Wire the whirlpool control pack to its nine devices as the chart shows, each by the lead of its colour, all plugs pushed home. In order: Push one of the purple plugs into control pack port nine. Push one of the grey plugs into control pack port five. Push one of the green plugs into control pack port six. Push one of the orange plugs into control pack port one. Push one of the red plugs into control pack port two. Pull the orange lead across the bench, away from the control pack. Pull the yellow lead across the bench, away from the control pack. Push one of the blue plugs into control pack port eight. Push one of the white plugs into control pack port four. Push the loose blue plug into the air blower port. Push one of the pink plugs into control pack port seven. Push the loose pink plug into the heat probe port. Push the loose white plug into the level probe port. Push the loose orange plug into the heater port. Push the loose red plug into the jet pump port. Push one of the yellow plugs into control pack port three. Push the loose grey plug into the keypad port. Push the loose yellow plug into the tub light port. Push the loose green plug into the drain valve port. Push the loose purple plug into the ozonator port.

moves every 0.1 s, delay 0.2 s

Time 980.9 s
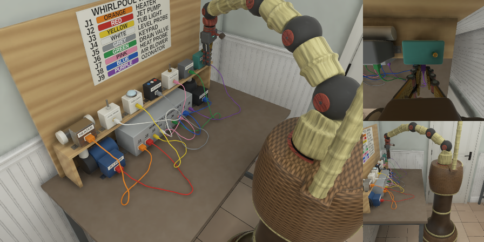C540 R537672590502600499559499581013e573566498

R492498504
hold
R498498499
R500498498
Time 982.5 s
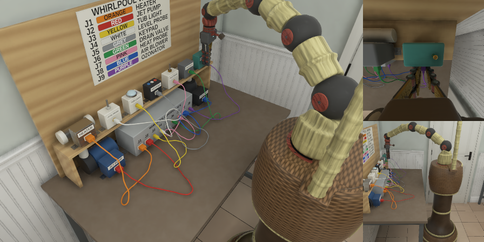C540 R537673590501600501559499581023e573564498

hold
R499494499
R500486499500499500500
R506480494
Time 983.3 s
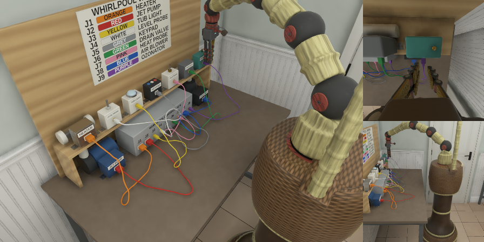C540 R545665584501600501558499581024e577553493

R553485457
R551485459
R546485462
R538486467
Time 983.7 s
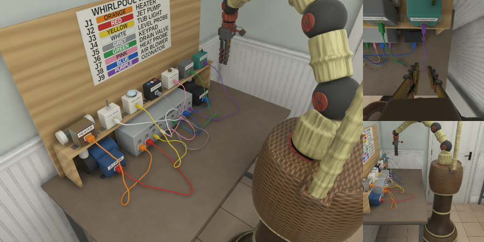C540 R564660569500600502558499581024e589534481

R531487473
R524489480
R517492487
R509495492
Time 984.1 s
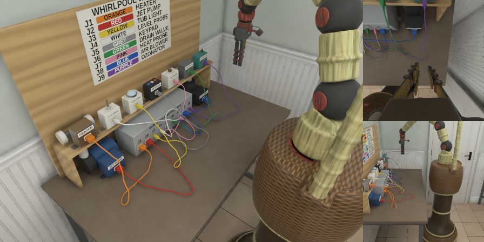C540 R577655558500600502558499581024e596525472

R504497495
hold
hold
hold
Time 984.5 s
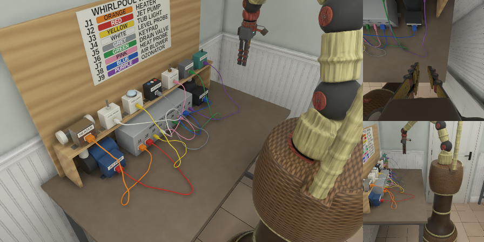C540 R579654556501600501558499581024e597523471

hold
hold
R500498499
hold
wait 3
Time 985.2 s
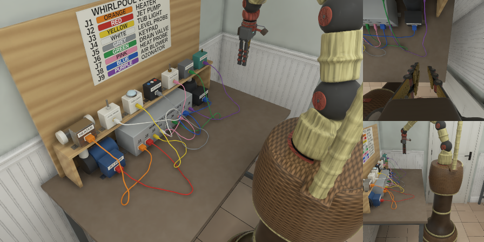C540 R579654556501600501558499581024e597523471

hold
hold
hold
hold
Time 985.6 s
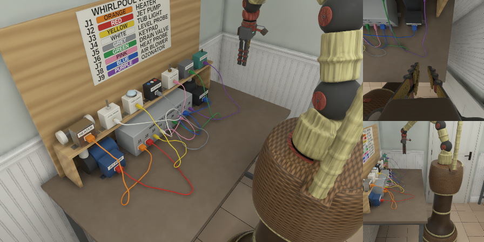C540 R579654556501600501558499581024e597523471

hold
hold
hold
hold
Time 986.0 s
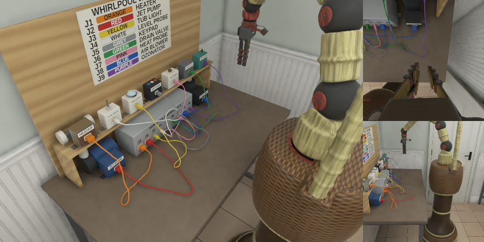C540 R579654556501600501558499581024e597523471

done
